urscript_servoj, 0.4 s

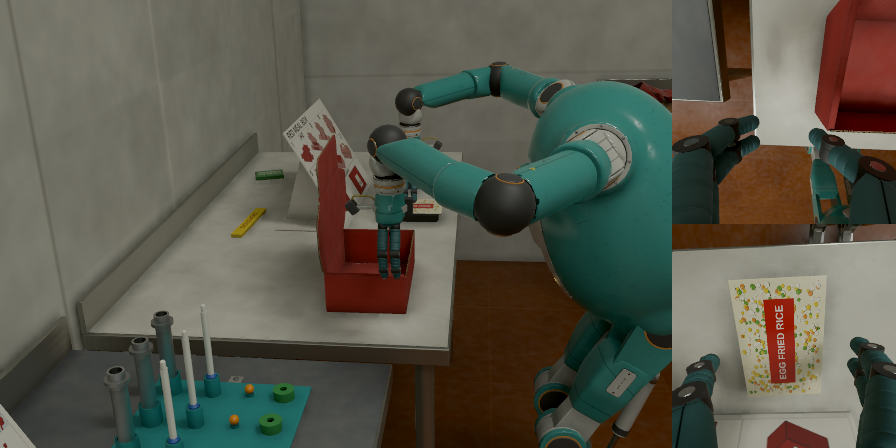R joints 72 87 -51 114 93 -86 -46, 441 -335 880, -1 1 -100, -2 100 1, 126, tips 0 -76 145, 12 74 146, -12 74 146. L joints 75 86 -41 119 -83 97 -37, 422 305 941, -1 0 -100, 0 -100 0, 49, tips 0 34 145, 12 -33 146, -12 -32 147. Torso joints 423. Base. Camera 259 1686 1548, 18 -92 -35, -98 -17 -5
servoj([1.2626, 1.5240, -0.8820, 1.9857, 1.6158, -1.5068, -0.7988]) # right
rq_move(0) # right
set_thumb([0.000, -0.076, 0.145]) # right
set_index([0.012, 0.074, 0.146]) # right
set_middle([-0.012, 0.074, 0.146]) # right
servoj([1.3093, 1.4988, -0.7223, 2.0777, -1.4474, 1.6895, -0.6458]) # left
rq_move(155) # left
set_thumb([0.000, 0.034, 0.145]) # left
set_index([0.012, -0.033, 0.146]) # left
set_middle([-0.012, -0.032, 0.147]) # left
set_torso([0.423])
set_base([0.000, 0.000, 0.0000])

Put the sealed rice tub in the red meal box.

servoj([1.2310, 1.5127, -0.8950, 1.9796, 1.5808, -1.4729, -0.8080]) # right
set_thumb([0.000, -0.075, 0.145]) # right
servoj([1.3103, 1.4977, -0.7227, 2.0775, -1.4478, 1.6909, -0.6449]) # left
set_middle([-0.012, -0.032, 0.146]) # left
